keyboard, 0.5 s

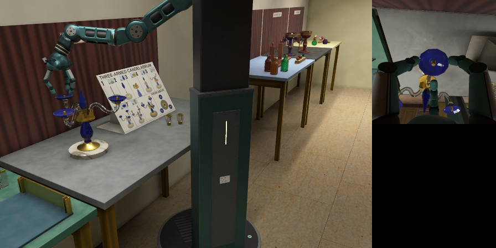R -531 336 1353, 1 100 -1, 86 0 51, 68, tips 0 -42 152, 37 21 153, -36 21 153. Base. Camera 587, -1 35 94, 100 2 0

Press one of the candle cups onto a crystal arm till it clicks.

> d66 f2 w33 x1
